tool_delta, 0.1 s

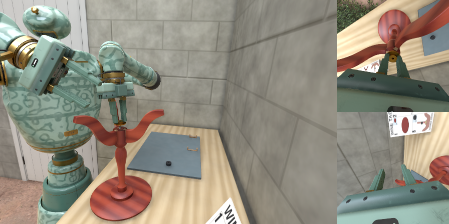R -168 69 370, 85 52 -2, -52 85 -8, 46. L -158 190 559, 12 98 -13, 72 0 69, 21. Base. Camera 505, 1 27 96, 100 -4 0

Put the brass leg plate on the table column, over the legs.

R499500500 L501498500500500500479 B500500500
